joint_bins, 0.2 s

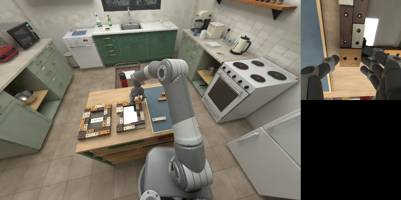R joints -13 48 20 87 -31 52 -79, 619 306 58, 3 8 -100, -25 97 7, 59, tips 0 -43 176, 30 39 178, 0 39 178, -30 39 178. Torso joints 832. Base. Camera 16 160 815, 63 3 -78, 4 -100 0

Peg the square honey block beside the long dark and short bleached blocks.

129 125 129 128 128 131 126 116 128 125 128 128 131 128 128 131 128 128 131 128 128 128 128 128
